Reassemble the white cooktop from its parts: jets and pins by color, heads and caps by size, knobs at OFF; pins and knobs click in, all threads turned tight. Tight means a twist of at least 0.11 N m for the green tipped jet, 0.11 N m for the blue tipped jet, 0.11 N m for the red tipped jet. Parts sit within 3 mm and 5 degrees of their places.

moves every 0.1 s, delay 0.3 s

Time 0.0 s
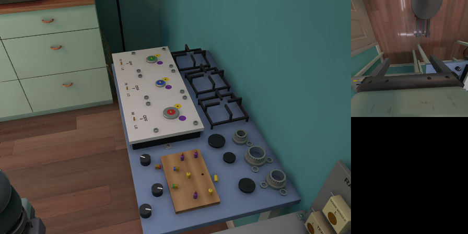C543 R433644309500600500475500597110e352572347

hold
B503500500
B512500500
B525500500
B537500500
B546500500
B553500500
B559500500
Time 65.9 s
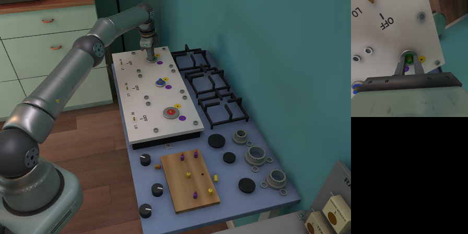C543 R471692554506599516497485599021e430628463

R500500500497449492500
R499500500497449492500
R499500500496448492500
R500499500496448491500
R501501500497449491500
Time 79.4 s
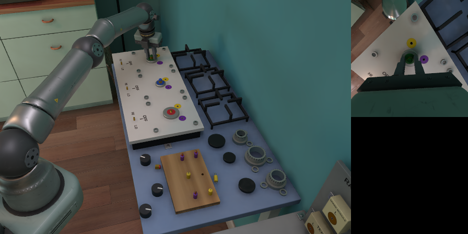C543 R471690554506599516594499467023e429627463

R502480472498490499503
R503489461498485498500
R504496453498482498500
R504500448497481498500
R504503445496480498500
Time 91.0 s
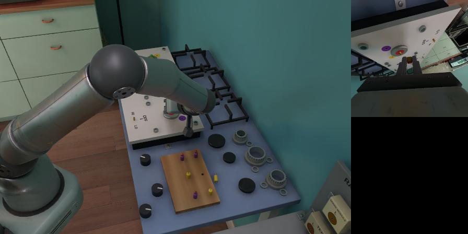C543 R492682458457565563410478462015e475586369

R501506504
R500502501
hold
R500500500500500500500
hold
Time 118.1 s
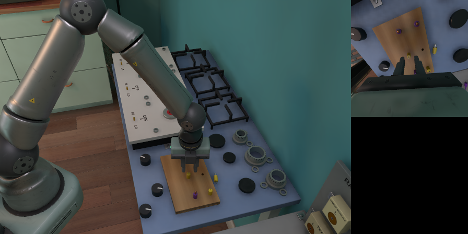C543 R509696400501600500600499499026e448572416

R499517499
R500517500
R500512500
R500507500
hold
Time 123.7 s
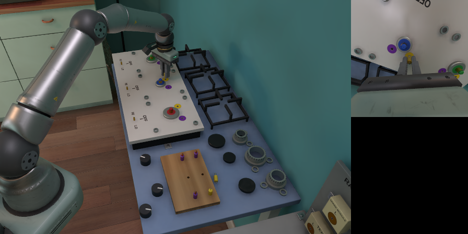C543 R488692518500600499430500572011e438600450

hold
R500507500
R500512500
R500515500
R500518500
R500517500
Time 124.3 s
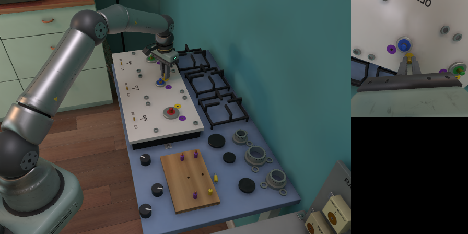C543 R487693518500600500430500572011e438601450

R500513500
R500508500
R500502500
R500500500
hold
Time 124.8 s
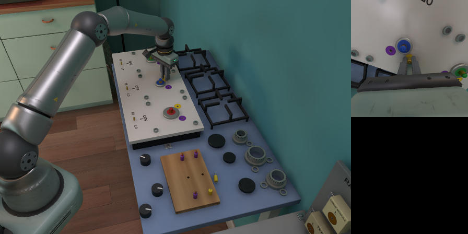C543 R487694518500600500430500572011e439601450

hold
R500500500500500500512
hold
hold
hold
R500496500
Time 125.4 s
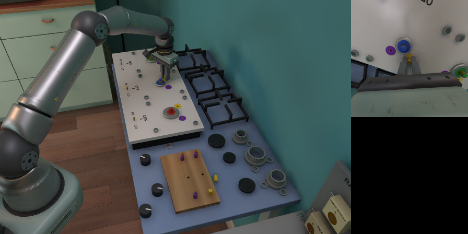C543 R487694518500600500430500572023e438601450

R500487500
R500478498500501500500
R501471494
R502471488500502500503
R504477479500503500500
R506487469500504500500
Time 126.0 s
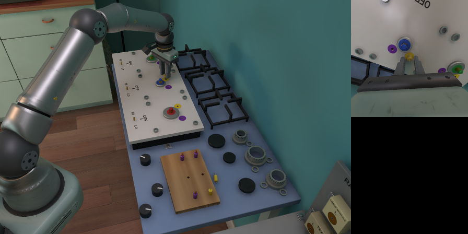C543 R487687517500600500431500572023e437596448

R507496461500506500500
R507502455500507500500
R508505452500507500500
R509505450500507500500
R509506450499508500500
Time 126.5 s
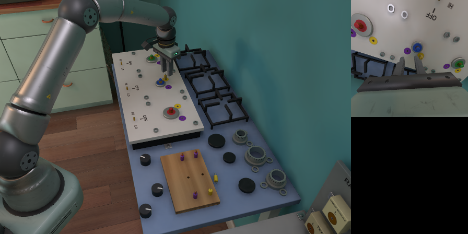C543 R490679501500600500437500578026e436582437

R508506450499508500500
R508506450500507500500
R509506449500507500500
R509506450500508501500
R509506451500508501500
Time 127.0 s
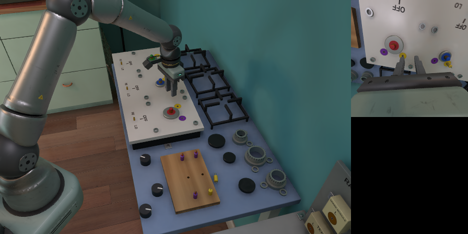C543 R495682473500600500449500586026e436572425

R509506450499507500500
R508506450499507500500
R508506450500507500500
R509507451500507500500
R508508456500507500500
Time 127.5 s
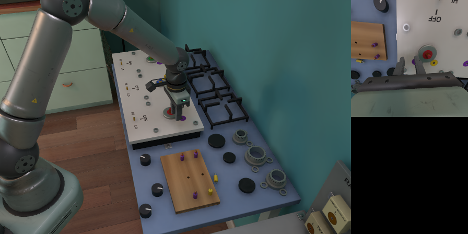C543 R500686442500600500463500593026e439566414

R506511464500506500500
R504515474499504500500
R503515485499502500500
R501512494
R500507498
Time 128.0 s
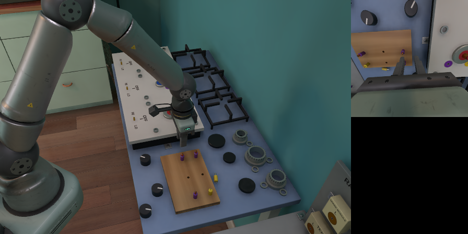C543 R503691421500600501474499596026e444566407

hold
hold
hold
R500505501
R500511501
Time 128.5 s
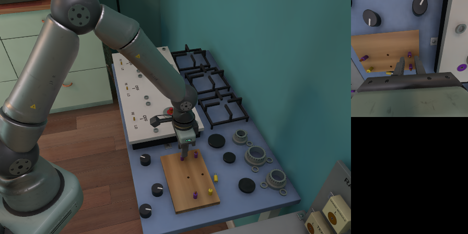C543 R504695418500600500475500597026e447567407

R500517500
R499519500
R500516500
R500510499
R500505500
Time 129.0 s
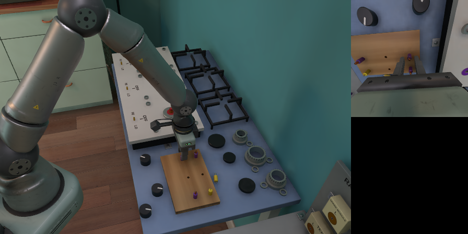C543 R504702418500600500474500597026e450571409

hold
hold
R500499500500500500474
hold
R500500500
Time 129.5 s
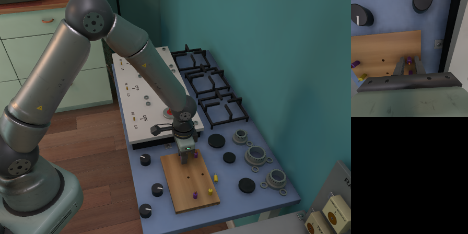C543 R504705418500600500475500597026e452572410

hold
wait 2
R500498500
R500495500
R500490500
R500485502500501500500
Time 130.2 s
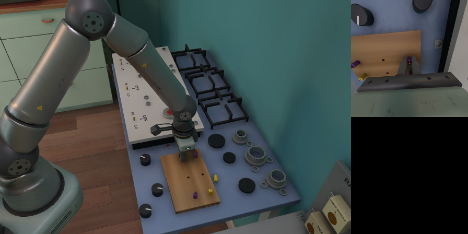C543 R504704418500600500475500597011e452572409

R498477513500503500500
R496472525500504500500
R495471531500505500500
R495473532500506500500
R494477535500506500500
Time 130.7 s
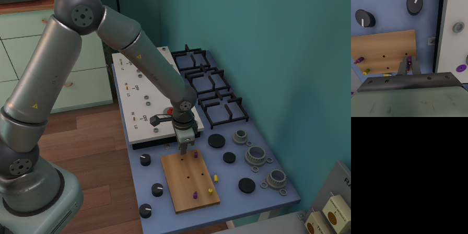C543 R503694424500600500478500598011e445568410

R494482540500507500500
R493487544500508500500
R492491548500509500500
R492495550500509500500e491511525
R492497551501509500500e492513526
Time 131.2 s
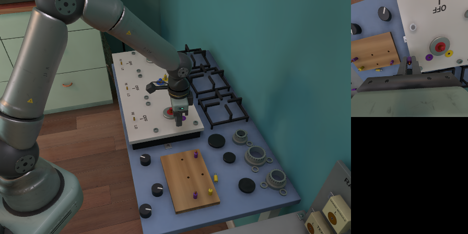C543 R500682445500600500491500600011e436566417

R492497552501509500500
R492497552500509500500
R492499551500508500500
R493502548501508500500
R493506544501508500500
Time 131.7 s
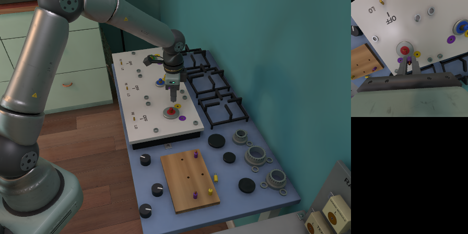C543 R495680474500600499509501600011e432574431

R494512541500507500500
R495517536500506500500
R496520529501505500500
R496516520501504500500
R497510512
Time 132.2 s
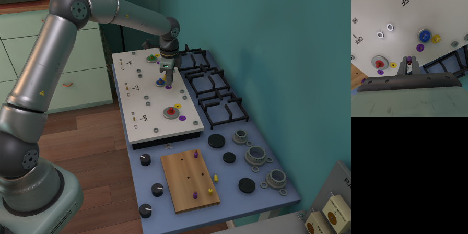C543 R492685498500600499524501597011e431587444

R499505506
hold
hold
hold
hold
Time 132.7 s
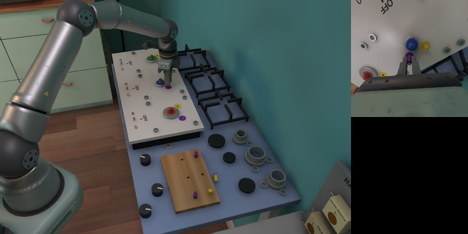C543 R491690504500600500527500596011e432592448

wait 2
R500501499
R501503499
R501504500
R500505500
hold
R500501500
hold
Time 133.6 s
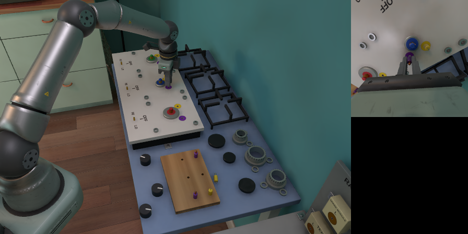C543 R491692504500600500527500596011e432593448

hold
R500506500
R500512500
R500515500
R500517500
R500515500
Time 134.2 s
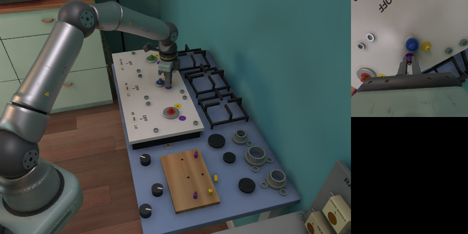C543 R491693504500600500527500596011e433594449

R500512500
R500507500
R500501500
R500500500
hold
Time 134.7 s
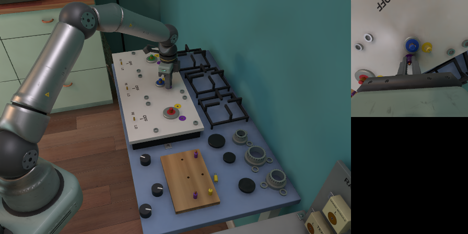C543 R491694504500600500527500596011e433594449

hold
R500500500500500500512
hold
hold
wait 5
R500495500
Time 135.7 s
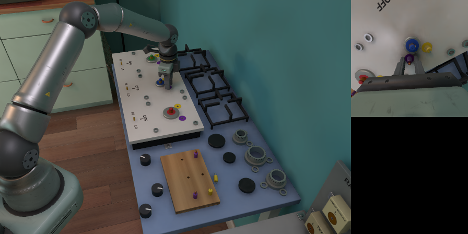C543 R491694504500600500527500596023e433594449

R500486500
R500477498
R502470494
R504472486500499500503
R507480477500497500500
R510490467500496500500
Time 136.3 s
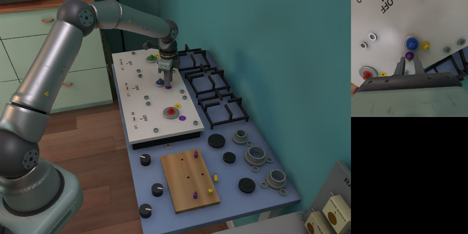C543 R491685503500600500527500596023e431589446

R512499459500495500500
R514504453499494500500
R515507451499493500500
R515508450500493500500
R515508449500494500500
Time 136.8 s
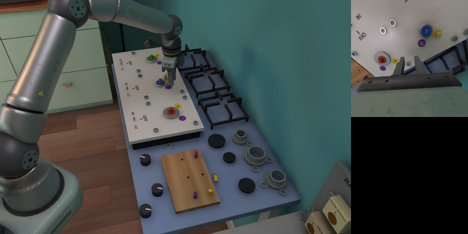C543 R497680483500600500519500598026e433579436

R515508449500494500500
R515508450500493500500
R515508449499493500500
R515508449499494500500
R515508450500494500500
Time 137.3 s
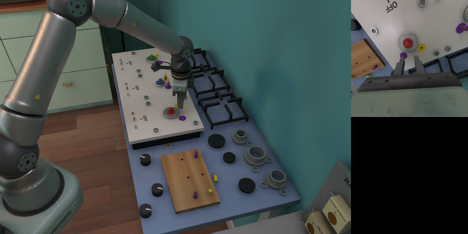C543 R504684458500600501507499600026e439572424

R515508450500494500500
R515508449500494500500
R515509450500494500500
R515508450500493500500
R515508450499493500500
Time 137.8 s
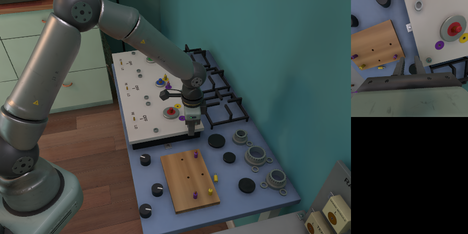C543 R513689429500600500494500600026e448570412

R515508450499494500500
R514508452500494500500
R513507456500495500500
R511506464500496500500e512505486
R508504474500497500500
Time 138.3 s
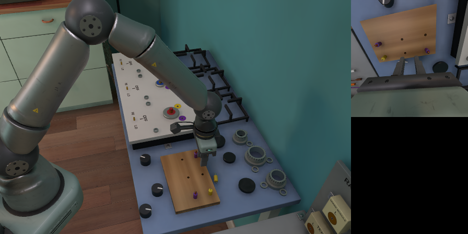C543 R521694399500600500480500598026e457572399

R505502483500498499500
R503501491
hold
hold
hold
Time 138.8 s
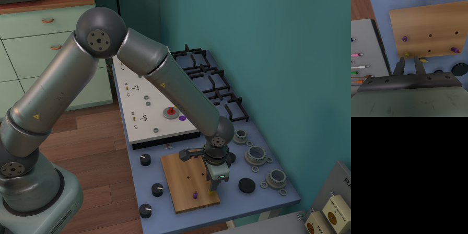C543 R525696385500600501475500597026e461573393

R499505499
R499510498
R499515498
R499518499
R500515500
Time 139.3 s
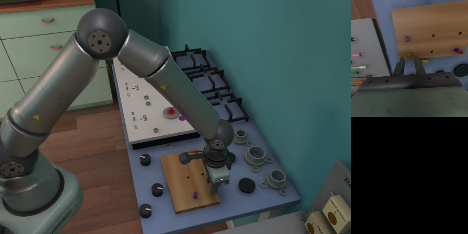C543 R525699385500600500475500597026e463574393

R500510500
hold
R500501500
R500500500500499500474
hold
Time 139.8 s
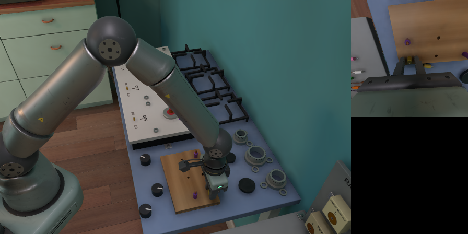C543 R525705384500600500475500597026e466578393

hold
hold
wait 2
R500497500
R500494500
R500490500
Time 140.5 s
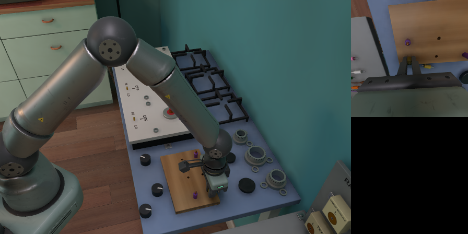C543 R525705384500600500475500597011e466578393

R499487503
R495486518500498500500
R491486533499495500500
R488486541499493501500
R488487542500493501500
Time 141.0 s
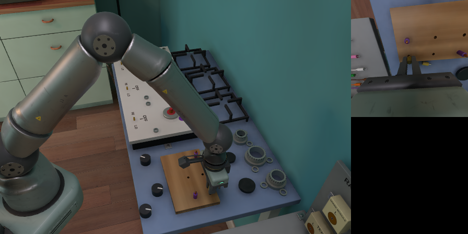C543 R524699388501600501474499596011e462574394

R488487543500493500500
R487487546500493500500
R486487548501492500500
R486488549501492500500
R486487549500492500500
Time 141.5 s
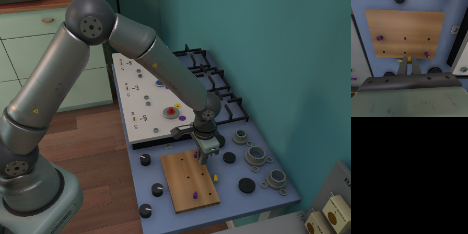C543 R517691412500600500461500592011e453570404

R486487550500492500500
R487487549500492500500
R486488549500492500500
R486491548500492500500
R487495546501493500500
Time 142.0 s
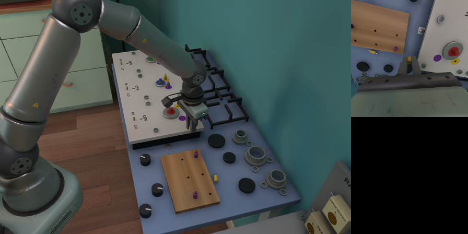C543 R510684440500600500447500585011e445569413

R489502542501494500500
R489508539500494500500
R490515535500494500500
R492518529500495500500
R495515520500497500500
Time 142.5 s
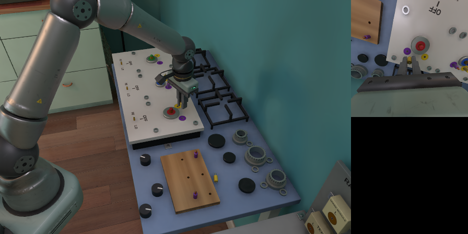C543 R503683465500600500436500577011e442573422

R497510513501498500500
R498505505
R500501501
hold
hold
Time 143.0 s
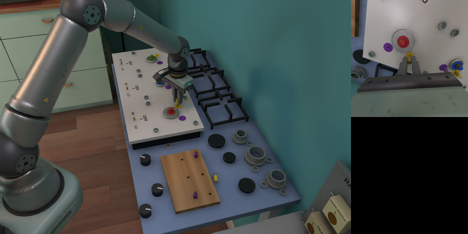C543 R500690475500600501431500573011e443578428

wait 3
R500501500
R500503500
R500505500
R500505500
R500503500
hold
R500501500
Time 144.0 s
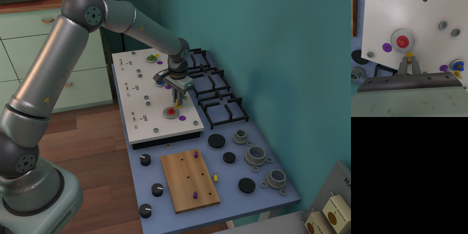C543 R500692475500600501431500573011e444579429

hold
R500502500
R500506500
R500511500
R499514500499500500500
R499516500
R499514500
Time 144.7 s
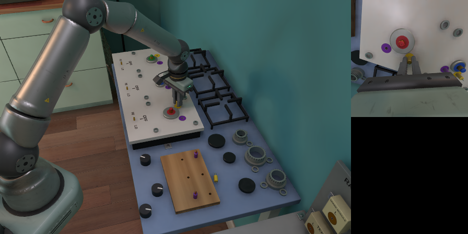C543 R500694475500600501431500573011e444580429

R500512499
R499507499
R499501499
R499500500
hold
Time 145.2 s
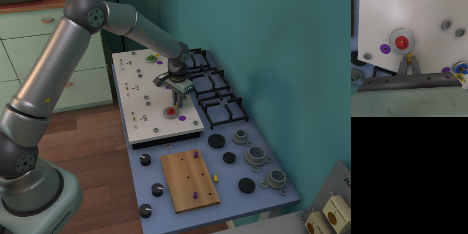C543 R500694475500600501432500573011e444580430

hold
R500500499500500500512
hold
hold
hold
R500495500
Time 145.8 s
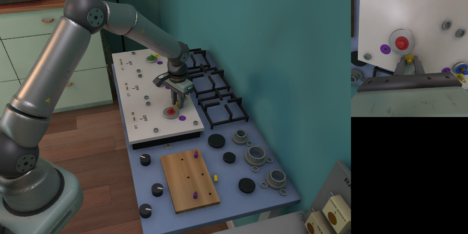C543 R500694475501600500432500573023e444580430

R500487500
R500478499
R500472495
R502473488500502500503
R503480479500504500500
R504489469500505501500
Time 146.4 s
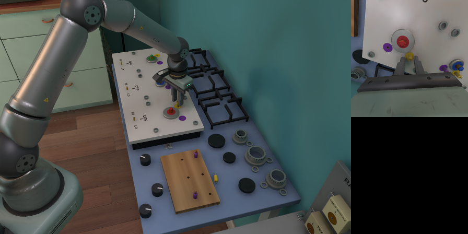C543 R500685474501600500431500573023e441576427

R506498461500506501500
R508505455500507500500
R507509452500507500500
R507510450499507500500
R508510450499508500500
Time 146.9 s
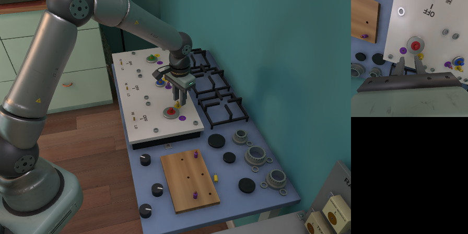C543 R503681455500600501440500580026e440568417

R507510450500508500500
R507510449500508500500
R507509450500508500500
R507510451500508500500
R508510450500507500500
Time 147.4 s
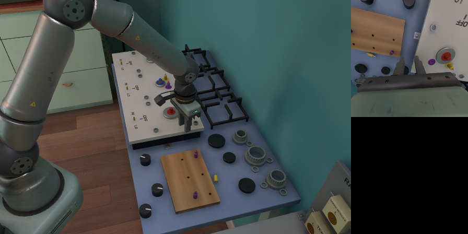C543 R506686430500600500451500587026e444565407

R508510450499507500500
R507510451499508500500
R507509453500508500500
R506508458500507500500
R505507466500505500500
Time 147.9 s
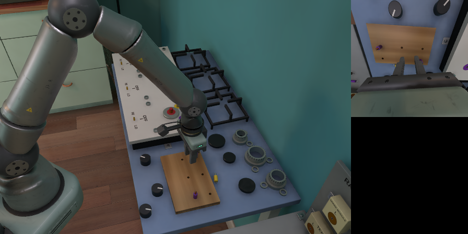C543 R510691402500600500464500593026e450566397

R504505476500503500500
R503503484500502500500e504503498
R501501492e502502502
R500500498499501500500e500501501
hold
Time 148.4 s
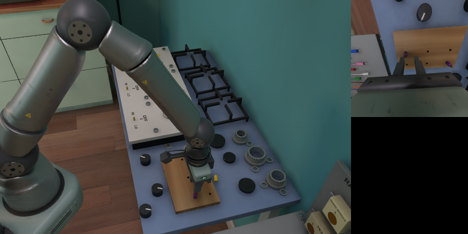C543 R513695382500600501474499597026e455568391

R500500500500500500500
hold
hold
R500506501
R500511500
